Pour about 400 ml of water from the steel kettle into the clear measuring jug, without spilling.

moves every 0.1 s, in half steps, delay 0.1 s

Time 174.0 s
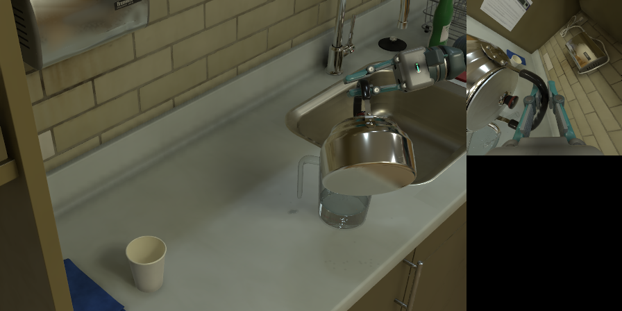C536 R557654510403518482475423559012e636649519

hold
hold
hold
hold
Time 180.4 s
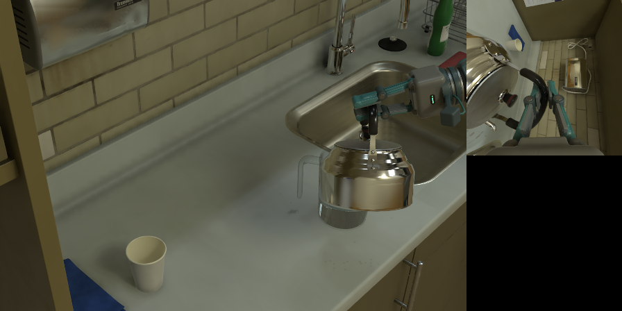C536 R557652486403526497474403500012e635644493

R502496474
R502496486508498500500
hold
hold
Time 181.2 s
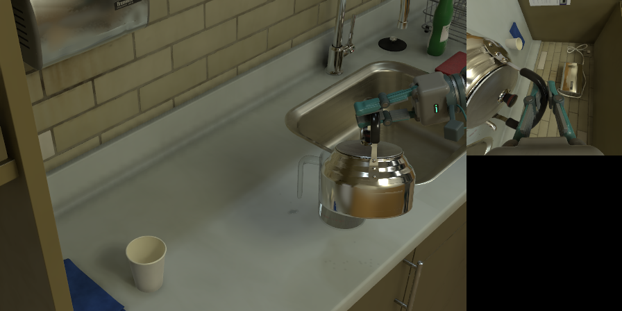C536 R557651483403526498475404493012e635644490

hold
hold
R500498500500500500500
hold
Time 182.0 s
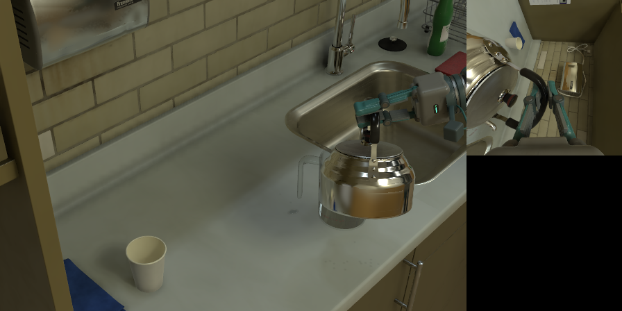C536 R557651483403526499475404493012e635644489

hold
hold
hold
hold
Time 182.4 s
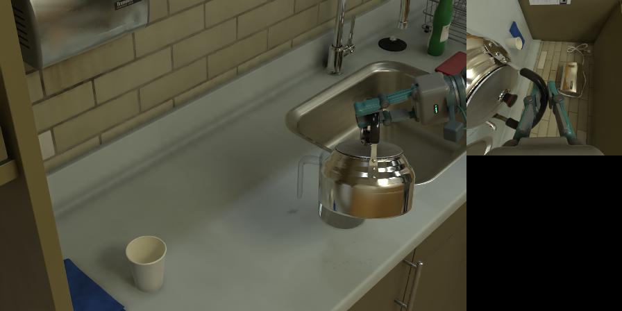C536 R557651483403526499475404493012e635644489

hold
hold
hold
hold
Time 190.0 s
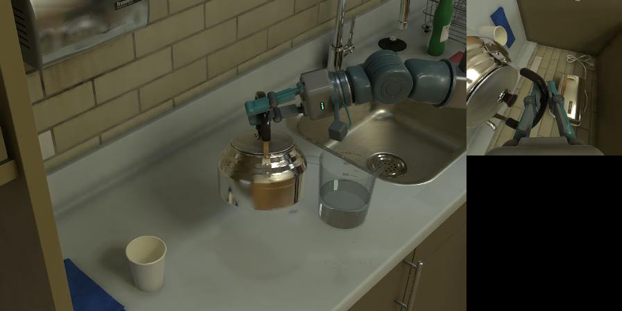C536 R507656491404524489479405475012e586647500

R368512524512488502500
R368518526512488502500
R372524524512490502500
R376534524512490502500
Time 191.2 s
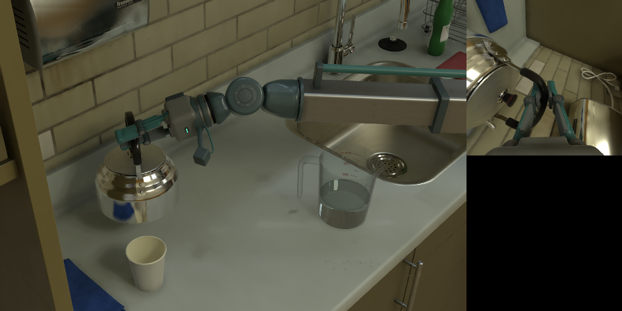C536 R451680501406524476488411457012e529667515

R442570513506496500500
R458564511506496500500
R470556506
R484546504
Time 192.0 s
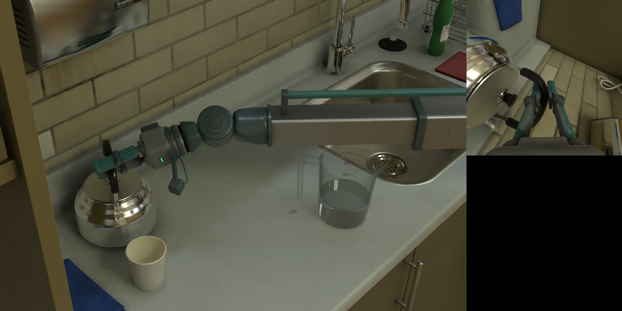C536 R442696503406525475489412454012e520681517

R502506500
hold
hold
R500498500
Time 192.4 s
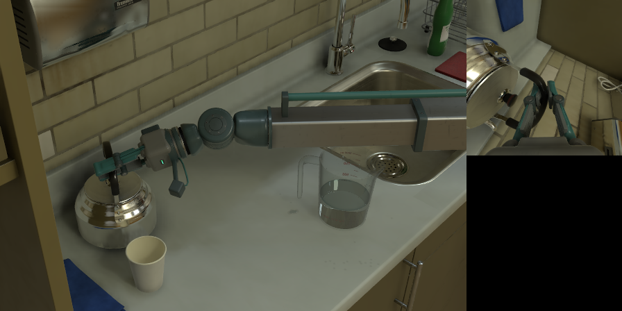C536 R442697502406525475489412454011e520682517

hold
hold
hold
R500500500500500500530
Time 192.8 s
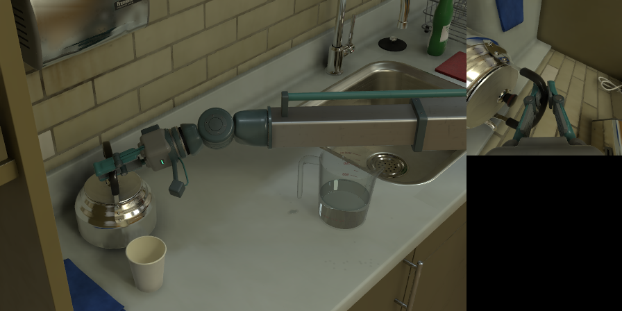C536 R442697502406525475489412454012e520682517

hold
hold
hold
hold
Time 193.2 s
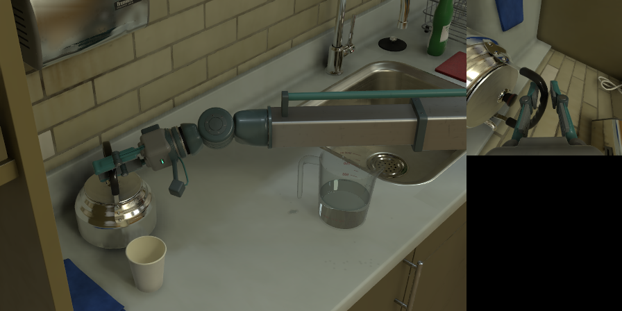C536 R442696502406525475489412454035e520682517

hold
hold
R506500502
R512502506
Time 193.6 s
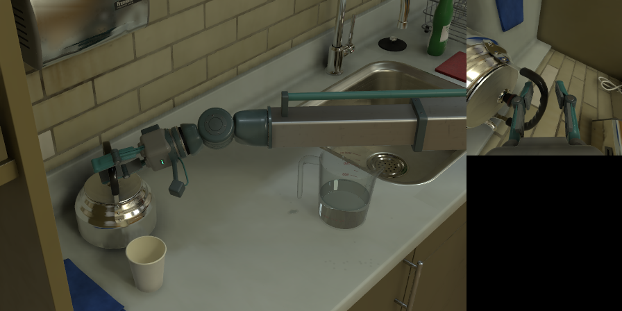C536 R442697502406525475489412453042e520682517

R526498510
R538494512
R554484513
R566478517
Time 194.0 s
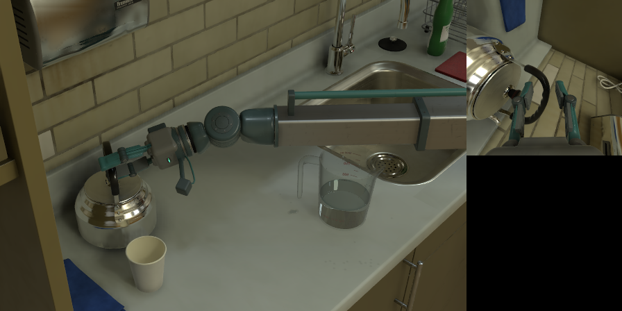C536 R447696504406525475489412453042e525681518

R576468519
R578460521
R580448521
R578442521
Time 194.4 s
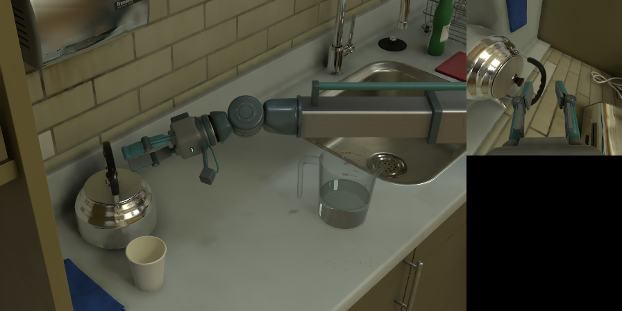C536 R459690507406525475489412454042e537676521

R572442519
R564446517
R548456513
R534470510
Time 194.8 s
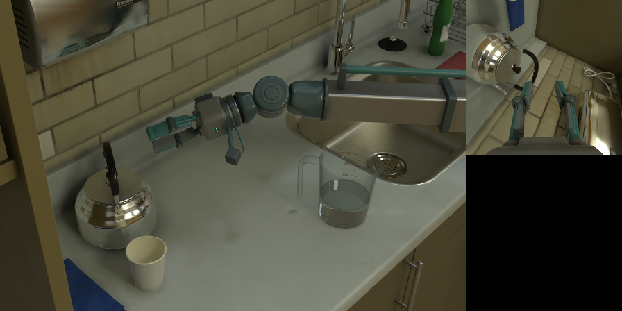C536 R470681510406525475489412453042e548668524

R520482506
hold
R504496500
hold
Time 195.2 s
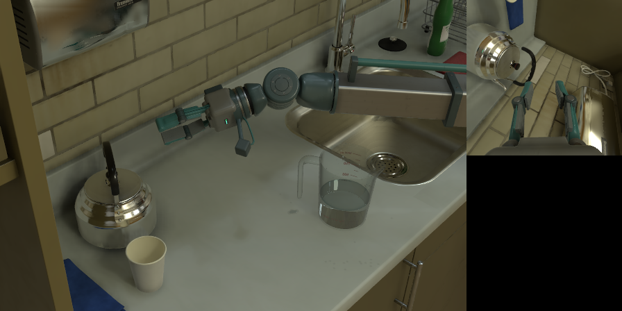C536 R472679511406525475489412453042e550666524

hold
hold
hold
hold
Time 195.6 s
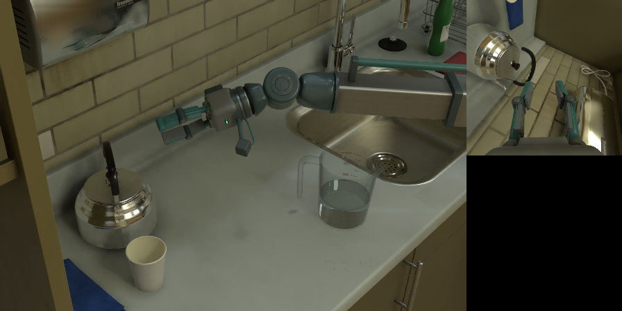C536 R472679511406525475489412453042e550666524

hold
hold
hold
hold
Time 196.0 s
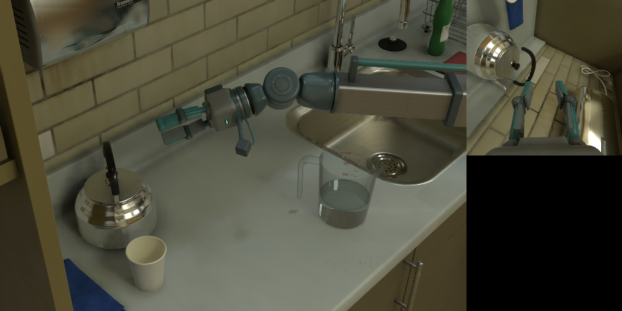C536 R472679511406525475489412453042e550666524

hold
hold
hold
hold
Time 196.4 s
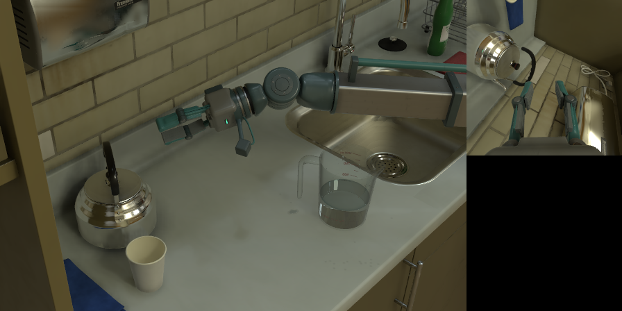C536 R472679511406525475489412453042e550666524

hold
hold
hold
hold
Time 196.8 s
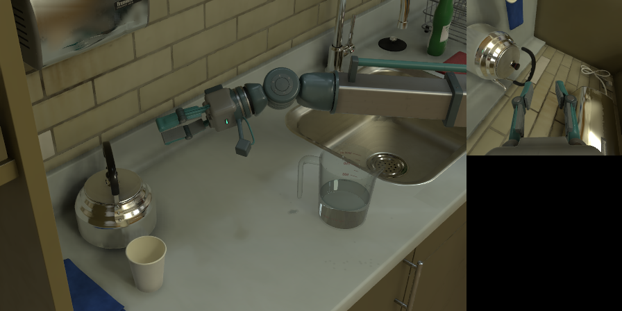C536 R472679511406525475489412453042e550666524

done
